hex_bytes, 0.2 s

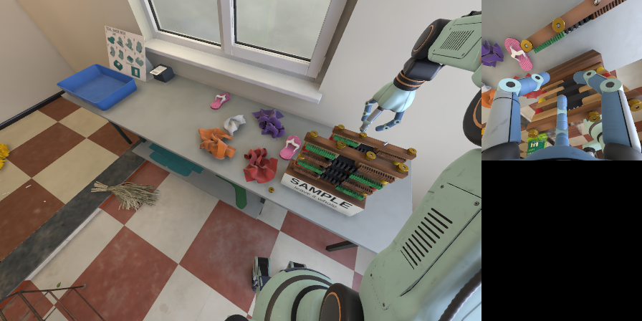R 447 416 420, 1 100 0, 7 0 -100, 45, tips 0 -31 146, 26 15 147, -26 16 146. Base. Camera 774, 0 84 55, 100 0 0

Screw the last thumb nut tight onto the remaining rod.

6778FE70B7FF7F7515AE88008008008008008008008008007FF7FE7FE
